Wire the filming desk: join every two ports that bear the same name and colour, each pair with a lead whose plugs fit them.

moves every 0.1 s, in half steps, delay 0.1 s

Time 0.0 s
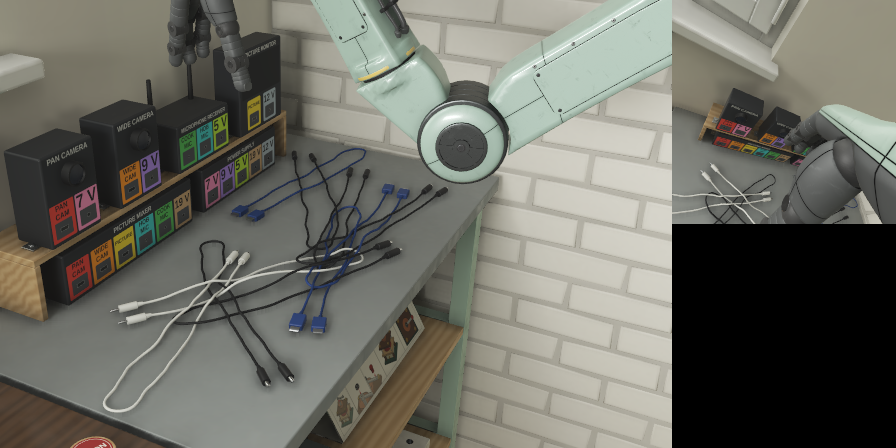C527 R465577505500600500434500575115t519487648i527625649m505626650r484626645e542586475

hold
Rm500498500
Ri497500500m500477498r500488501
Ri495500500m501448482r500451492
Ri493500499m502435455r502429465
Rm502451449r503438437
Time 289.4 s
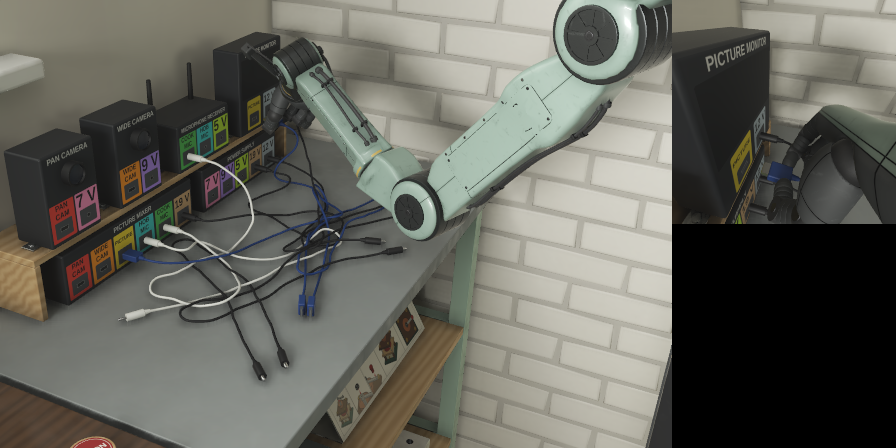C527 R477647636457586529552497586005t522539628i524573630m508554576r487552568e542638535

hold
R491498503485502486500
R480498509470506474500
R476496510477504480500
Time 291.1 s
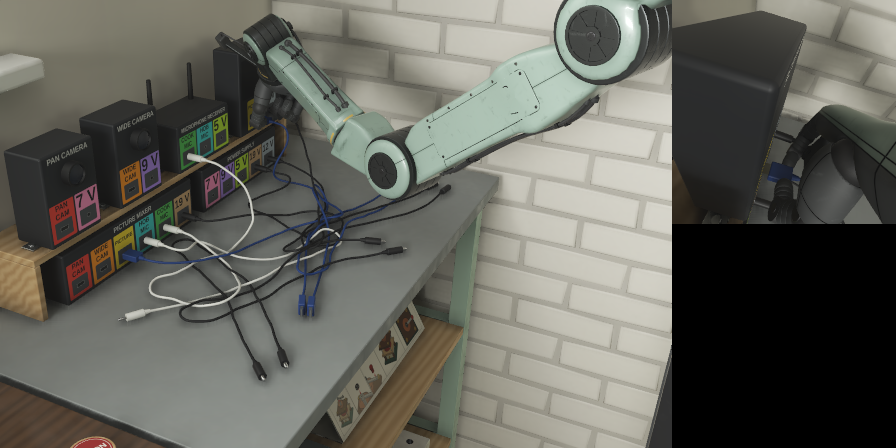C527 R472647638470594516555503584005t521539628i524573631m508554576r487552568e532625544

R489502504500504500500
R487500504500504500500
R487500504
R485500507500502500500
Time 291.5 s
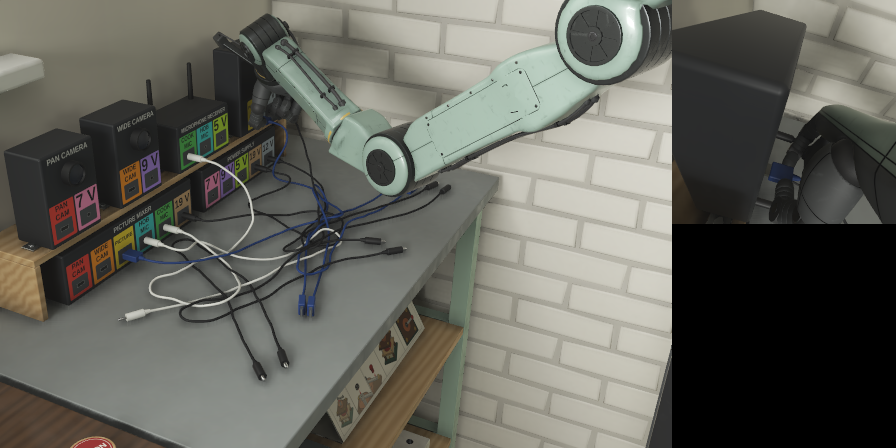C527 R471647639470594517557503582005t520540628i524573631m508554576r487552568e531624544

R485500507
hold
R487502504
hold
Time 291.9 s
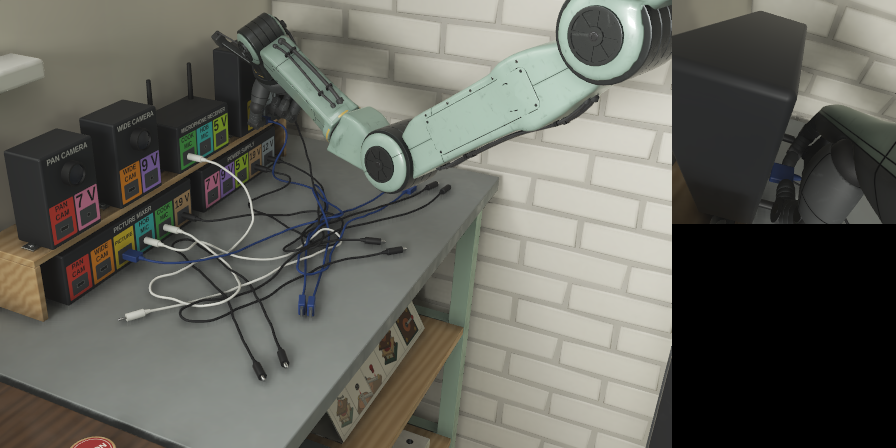C527 R471647639470594517558503581004t519540628i524573630m508554576r487552568e530623545

hold
R489502504502502499500
hold
R485500505500502500500
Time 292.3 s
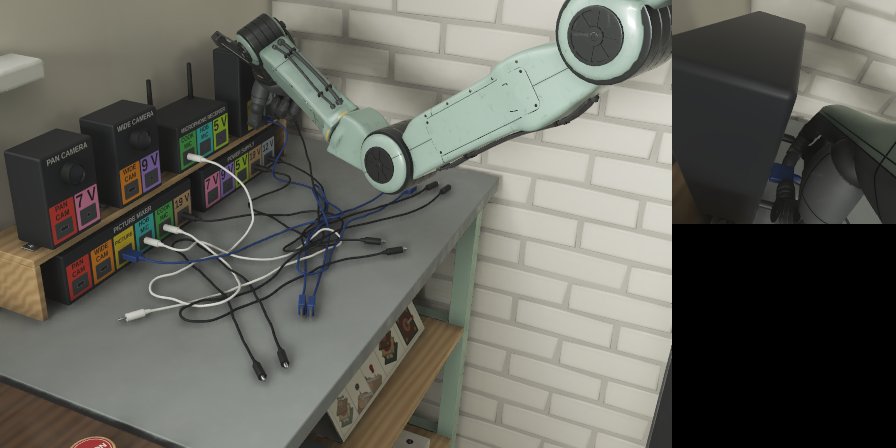C527 R471647639471594518559503581004t519540628i524573631m508554576r487552568e530624544

R479500507
R473502509
R472502511
R476502510
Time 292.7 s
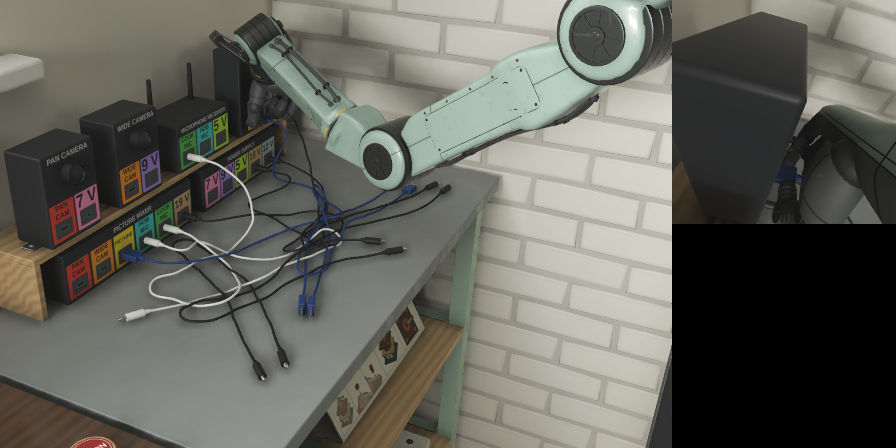C527 R469647640470594518559503580004t518540627i524573630m508554576r487552568e529622545

hold
hold
Rt506521489i504479489
R492498503t502507497i502492497
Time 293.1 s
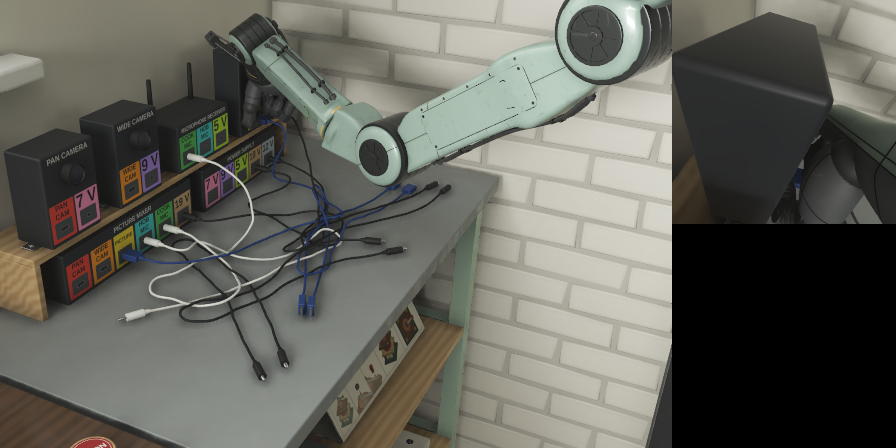C527 R468648640471594518559503580004t518540628i524572630m508554576r487552568e528621546

Rt499500500i500499500
Rt500499500i499500500
Rt501499500i499500499
R497502499500498500500t501499500i500500499
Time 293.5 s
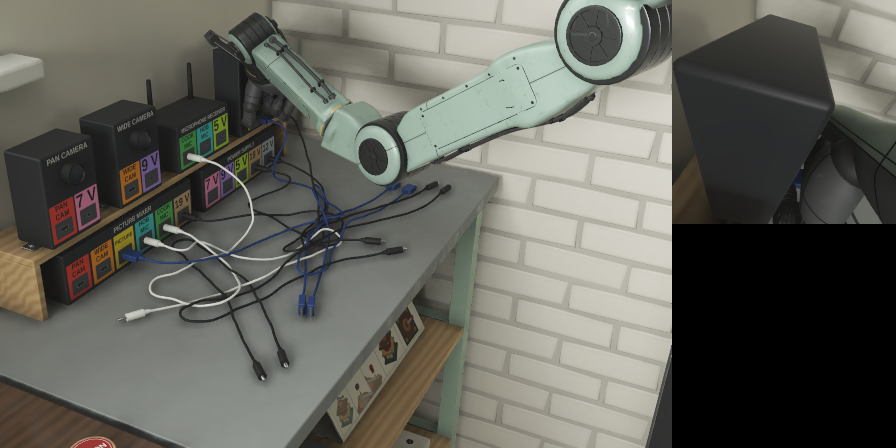C527 R467647641470594518559503580006t516538628i524574631m508554576r487552568e528621546

R515502493506492506500t501497500i500502499
R532502487511486513500t501495500i500503499
R539502485513484515500
R535500484513486515500t500498500
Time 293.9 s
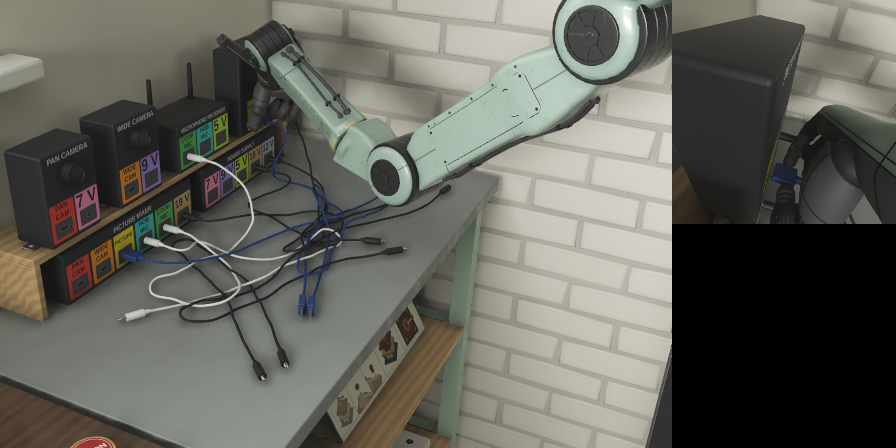C527 R471648639463591521553502585012t518535628i524577629m508554576r487552568e533628543

R520502491509490509500m500500501r500500501
R506502498t502501501i500500501m500499506r500498505
Rt503501501m500498509r500497508
Rt504501501i500501501m500498509r500497508
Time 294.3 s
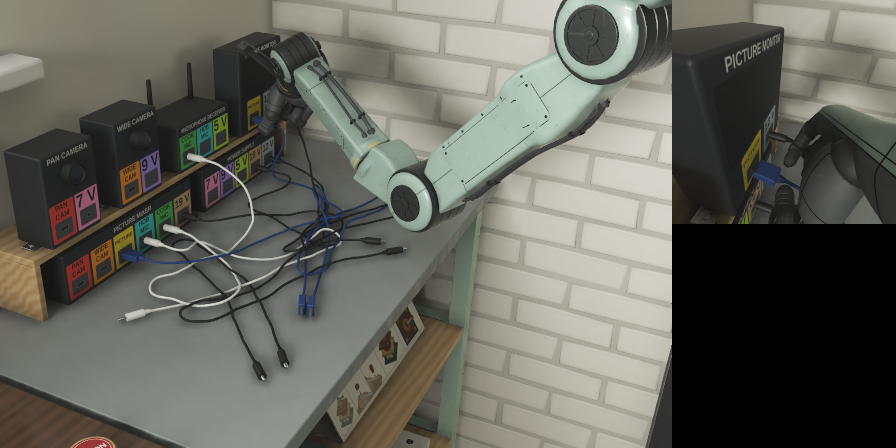C527 R475648637457587524548500588013t518534628i524578630m508553579r487551571e541636538

Ri500499500m500500508r500498507
R500498494t502504500i500496500
R499500490t501505499i500495500r500500503
R497500491i500495500
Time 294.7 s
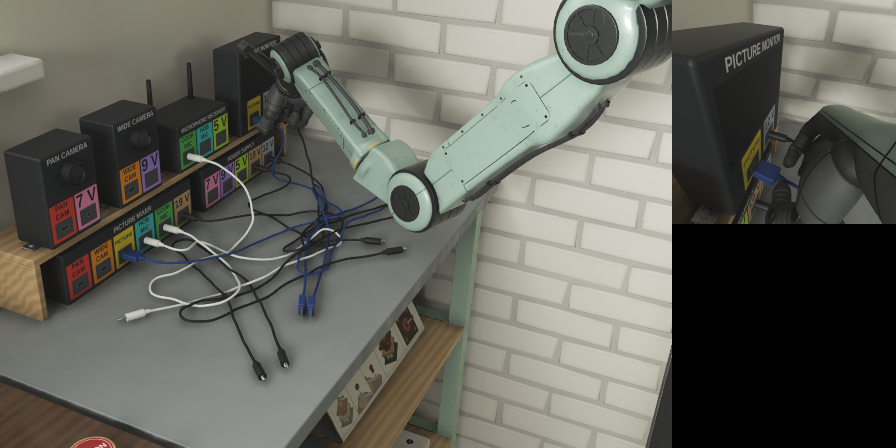C527 R475648637457587524548500588009t522536629i524576630m508553589r487548579e541636538

R499500496t500503500i500495500
Ri501495500
Ri501495500
Rt500502500i501495500
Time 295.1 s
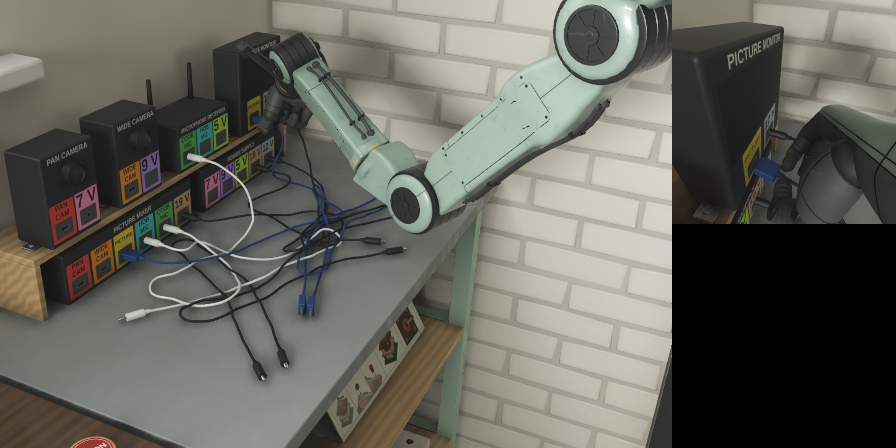C527 R474648636457587524548500588002t522540629i524570631m508553589r487548580e541637537

Rt500504500i499500500
Rt500501500i500501500
R499498504t501509495i501491495m500500499r500500499
R500498506t503519489i504480488m500500496r500500496
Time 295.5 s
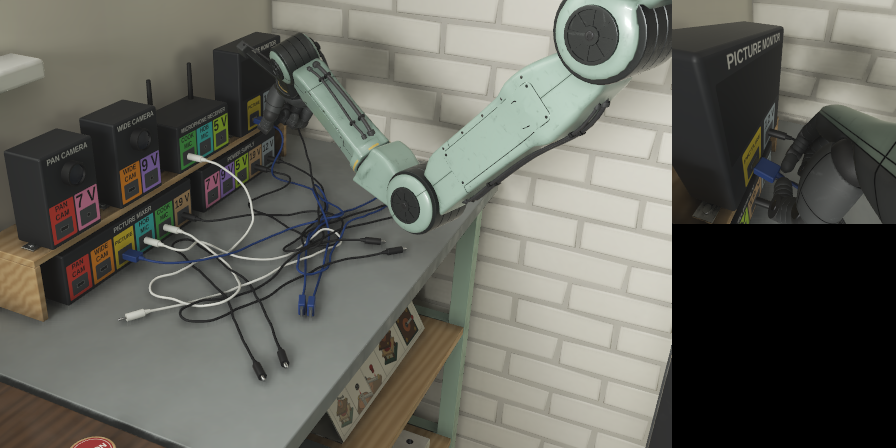C527 R474648636457587524548500588001t522541629i524570631m508553589r487548580e541637537

R500498506t504527483i506473481
R497498505t505527483m500500496r500500496
R495498504i506473480m500500496r500500497
R491500503501502502500m500500496r500500497
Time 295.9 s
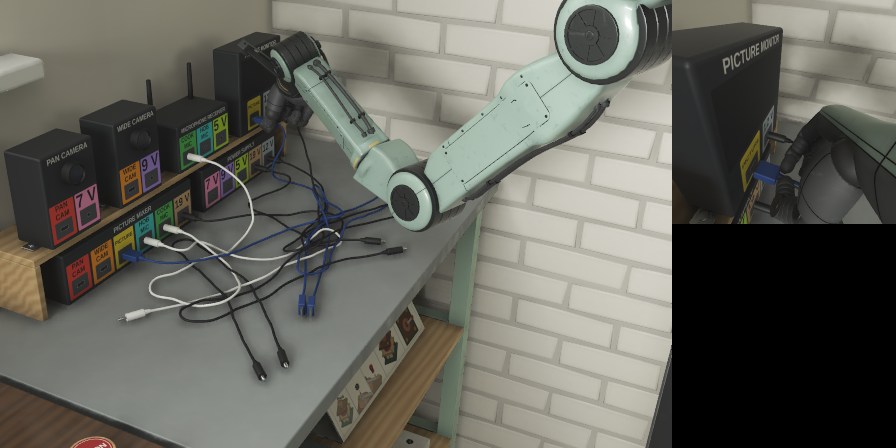C527 R475647637457587524548500587000t521543628i524568631m508553585r487549575e541636538

R486500503t506527483i507472479m500500496r500500497
R482500504500502500500m500500496r500501497
R479498505500504500500
R474498504m500500497r500501497
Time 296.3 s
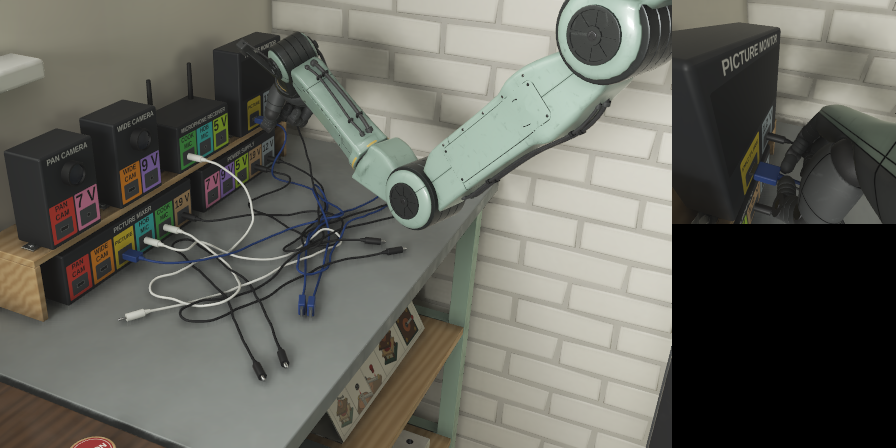C527 R475647638458587526551500586000t519545628i524568631m508553580r487549572e540635538

R473498501498500501500t508526483i507471479m500501497r500501497
R472498497
hold
Rt509525483i507470479r500502499
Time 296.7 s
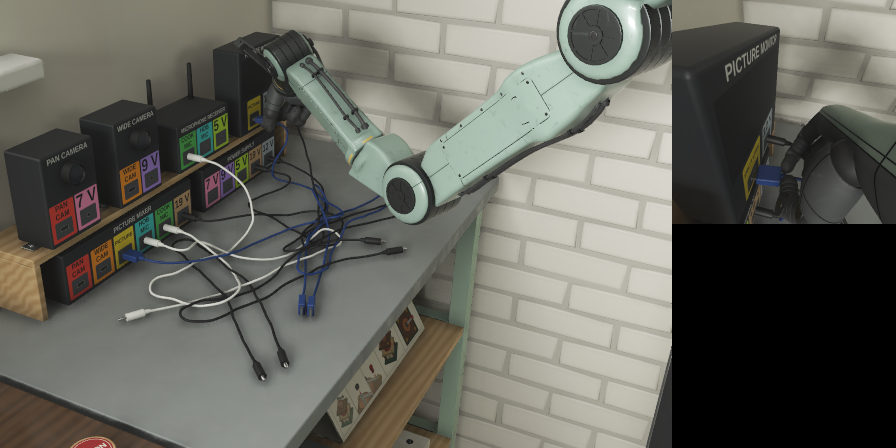C527 R475648639459587526554500584000t517547628i524569631m508554576r487550569e539634539

R473498494
hold
R475496487502504499500
R477496482502514499500
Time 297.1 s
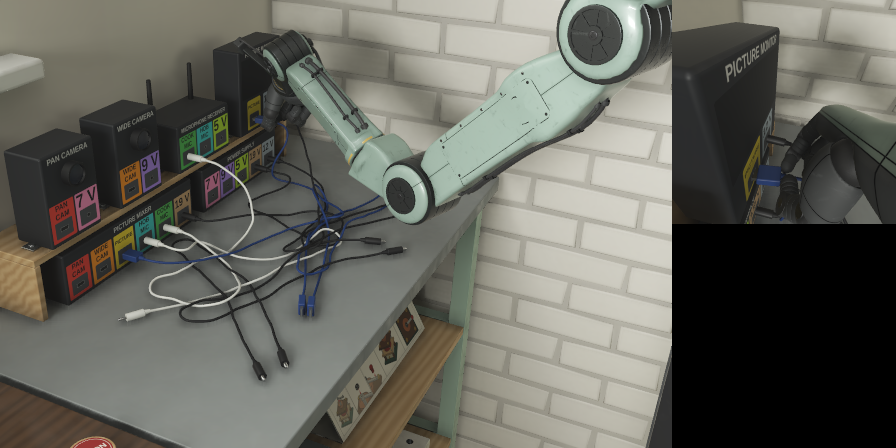C527 R475647639459587527555500584000t517547628i524569632m508554576r487552568e538634539

R478498484502512499500
R477498489t510525482i508468477
R476498491
R473498494
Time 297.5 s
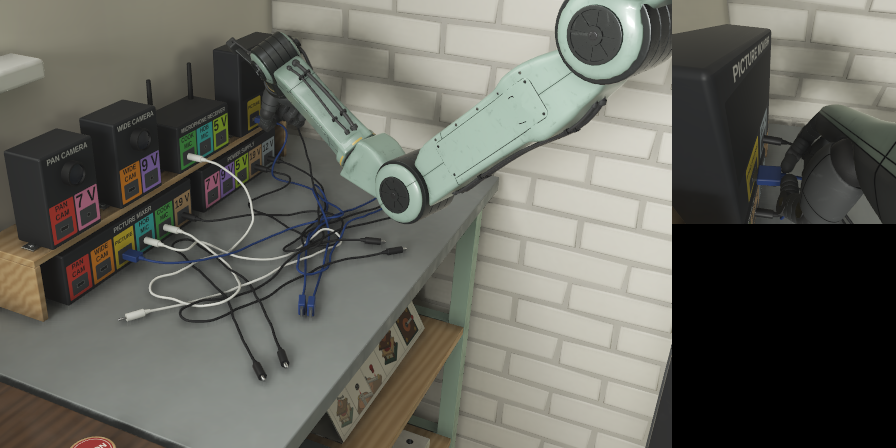C527 R474647638462587532562499578000t517548628i524569632m508554576r487552568e536633538

R467498496
R463498497
R461498498
hold
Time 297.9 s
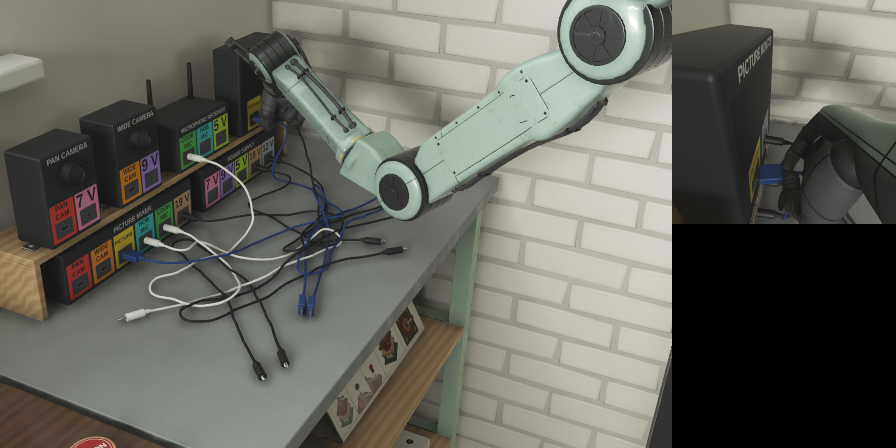C527 R473647639462587531562499578000t517553625i524568632m508554576r487552568e535632539

Rt509520487i507469478
hold
R472498499500496500500
R475498494500504500500
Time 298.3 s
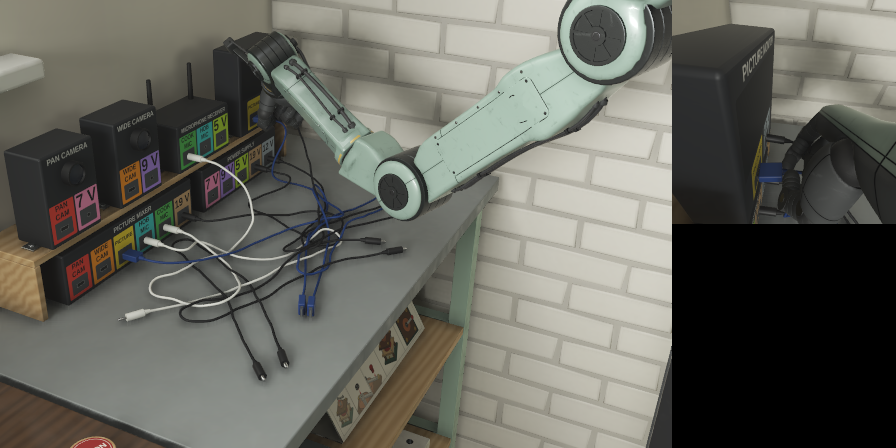C527 R473647638462587531563499578000t517553625i524568631m508554576r487552568e535632538

R477500489500512500500
R479502488500508500500
R478500492
R476500497
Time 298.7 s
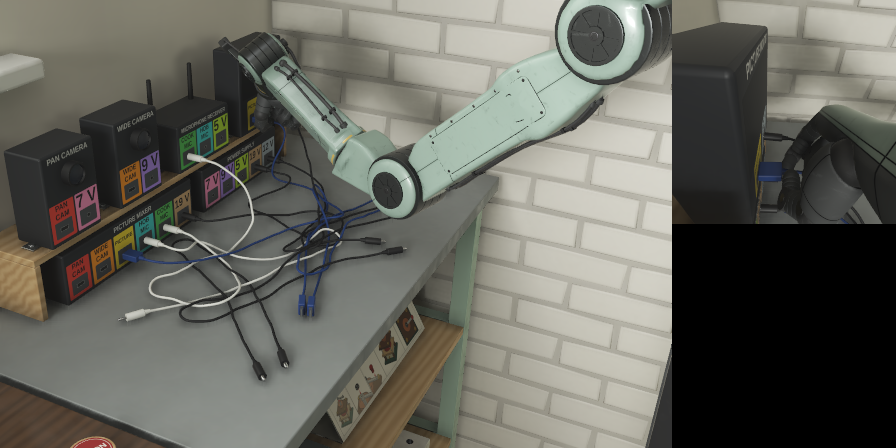C527 R472648637464587534569500572000t517553625i524568631m508554576r487552568e533631538

R473498501
R467498503
R463498504
R462498506500496500500
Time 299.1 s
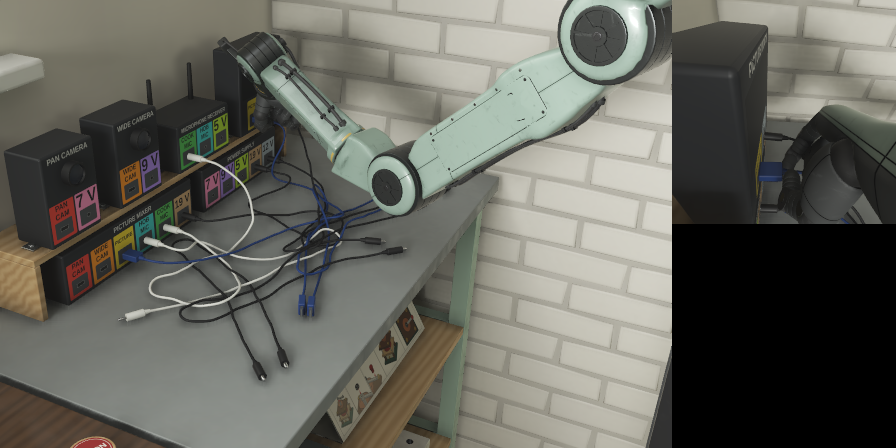C527 R472648638465587534569500572000t517553625i524568631m508554576r487552568e532630539

hold
hold
R478498503502490499500
R491498503502488499500
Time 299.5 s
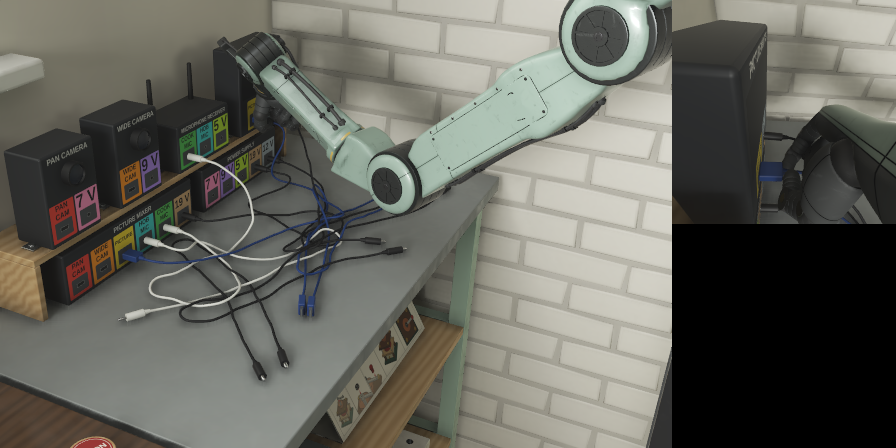C527 R472648638464587534570500572000t517553625i524568631m508554576r487552568e532630539

R496500501499488498500
R498500501
hold
R496500501
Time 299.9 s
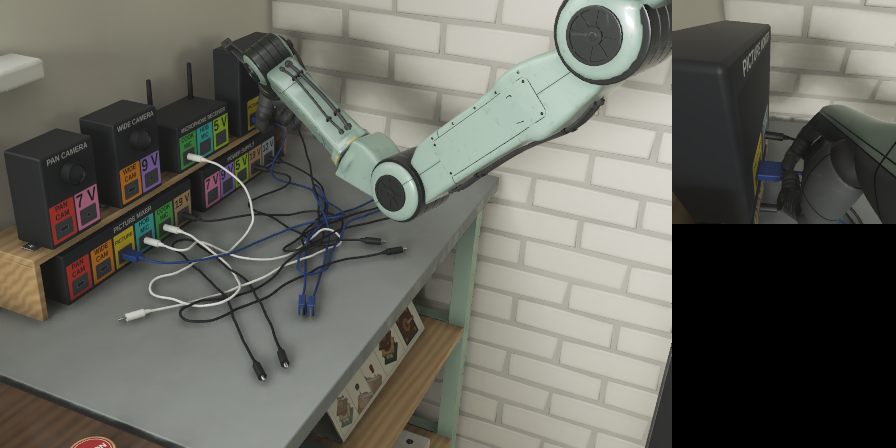C527 R473648637462587532566500575000t518552625i525567631m508554576r487552568e534632538

hold
R496500501
Ri507471479
R492500501t508512493i504480486m500499503r500498502
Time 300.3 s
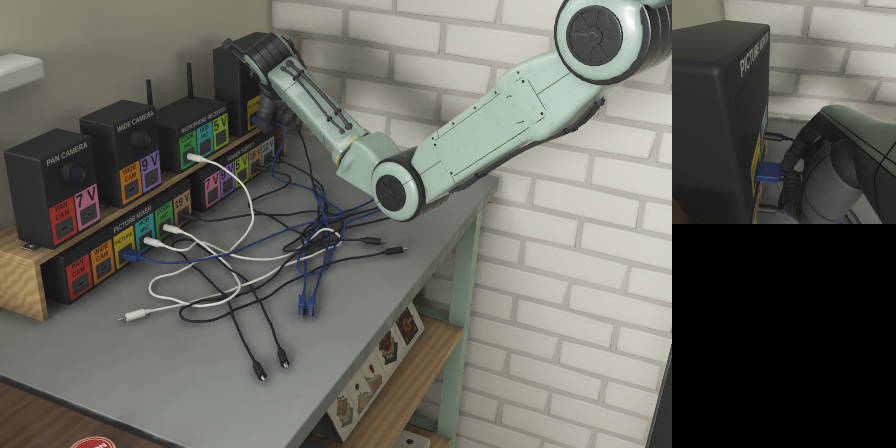C527 R473648638463587532566500576000t516553624i525564631m508554576r487552568e535632538

R487500500t505495501i500500495m500500507r500497508
Rt505483506i499513499m499499512r500499508
R487498500t506480507i498516500m499498509r500500508
R496498499t505482505i498514500m500499506r500499506
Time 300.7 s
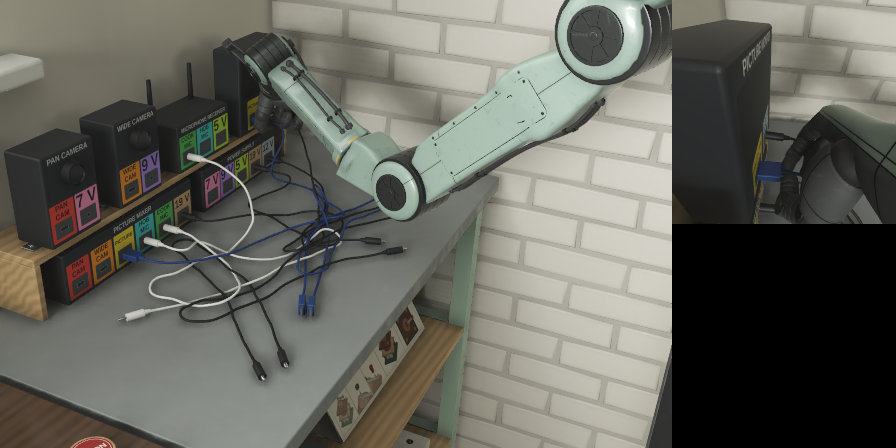C527 R473648638463587532565500576000t518545625i524571629m508553585r487550575e535632538

R505498496t505487503i499507501
R522498491t501498499i500501500m500501502
R535492484t499502499i500498500
R544478479t499504499i500498500
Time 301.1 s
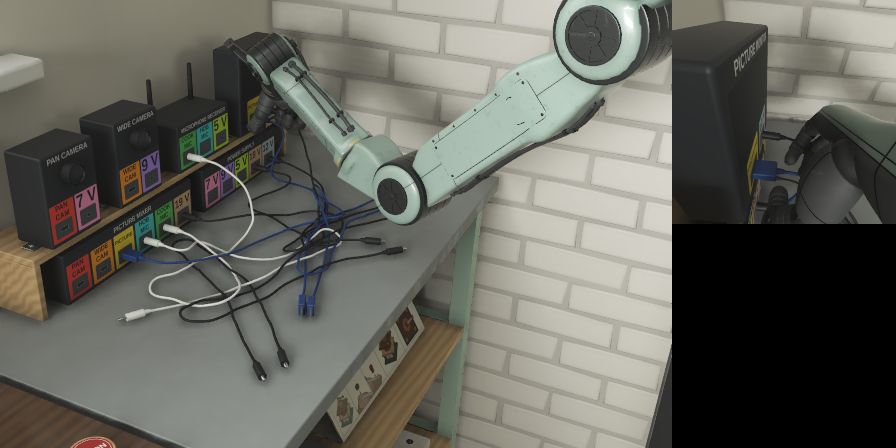C527 R475647636462587532565500576017t523531629i523581630m508552589r487548580e536633537

R546464479
R538458481
R527462487
R513478494
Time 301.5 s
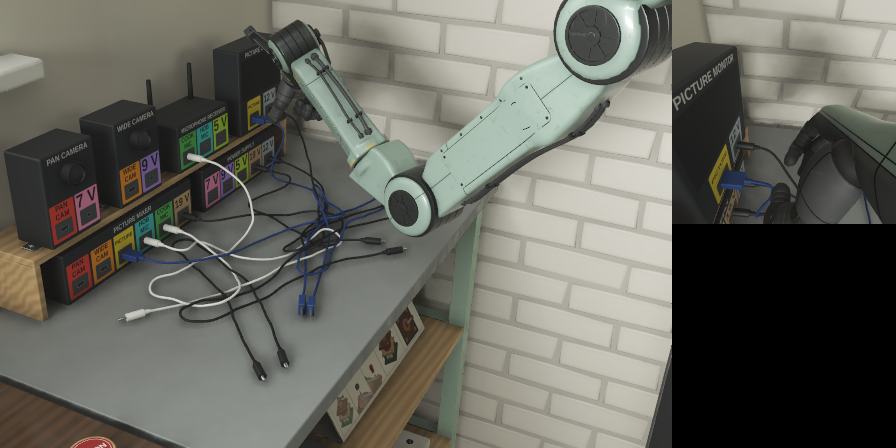C527 R484640632462587532565500576013t522534629i523580630m508553590r487548580e540637535

hold
R500500500
hold
hold
R500500500
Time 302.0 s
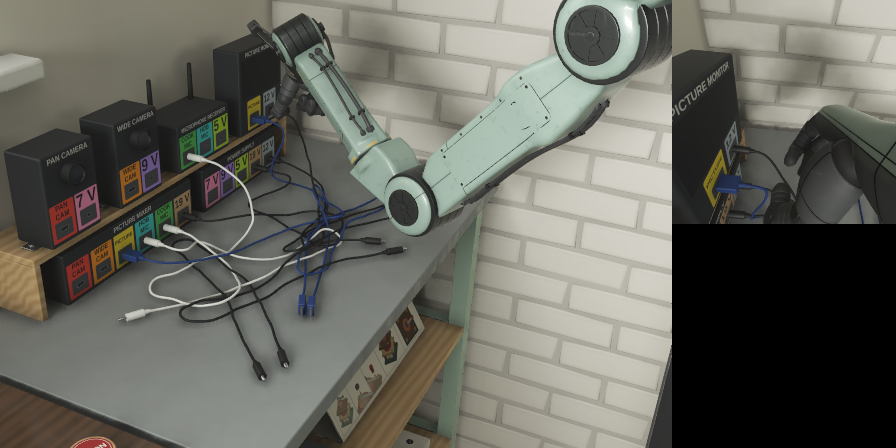C527 R485638631463587532565500576013t522534629i523580630m508553590r487548580e540637536

Re504492494
Re508482491
Re509480491
Re509482491
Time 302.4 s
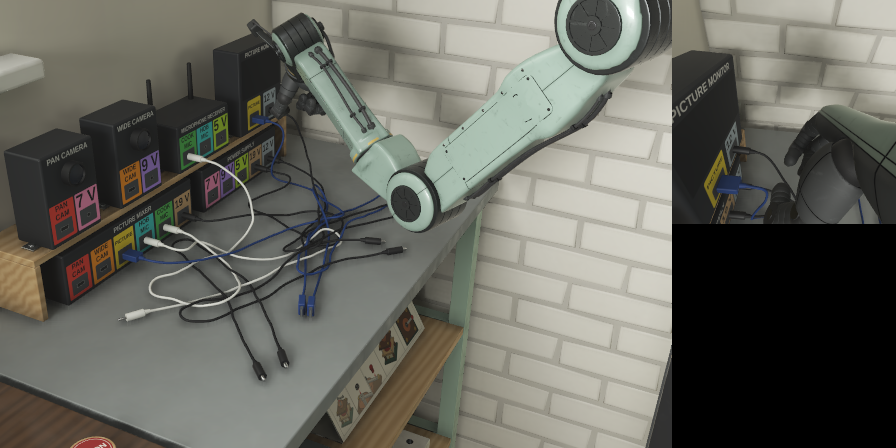C527 R485638631463587532565500576013t522534629i523580630m508553590r487548580e541635535

Re508482491
R500498500
R500500500
hold
